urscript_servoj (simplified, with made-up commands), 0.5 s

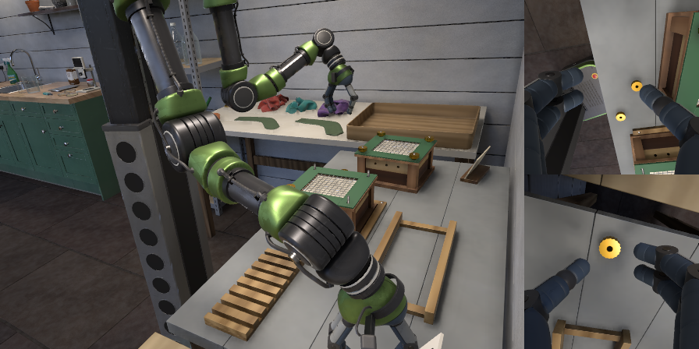R joints 37 19 69 30 -61 129, 548 -518 68, 0 0 -100, -100 -9 0, 41, tips 0 -30 146, 12 29 146, -12 29 147. L joints 40 -4 121 37 -98 124, 400 399 203, 0 0 -100, 88 -47 0, 53, tips 0 36 146, 12 -35 147, -12 -35 147. Torso joints 788. Base. Camera 564 -938 565, -31 86 -40, 95 30 -10
right: servoj([0.6541, 0.3354, 1.2109, 0.5251, -1.0628, 2.2481])
right: rq_move(171)
right: set_thumb([0.000, -0.030, 0.146])
right: set_index([0.012, 0.029, 0.146])
right: set_middle([-0.012, 0.029, 0.147])
left: servoj([0.6942, -0.0686, 2.1156, 0.6494, -1.7110, 2.1614])
left: rq_move(147)
left: set_thumb([0.000, 0.036, 0.146])
left: set_index([0.012, -0.035, 0.147])
left: set_middle([-0.012, -0.035, 0.147])
set_torso([0.788])
set_base([0.000, 0.000, 0.0000])

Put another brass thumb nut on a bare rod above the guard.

right: servoj([0.6407, 0.3512, 1.0857, 0.5519, -0.9508, 2.1992])
right: set_index([0.012, 0.030, 0.146])
left: set_index([0.012, -0.034, 0.147])
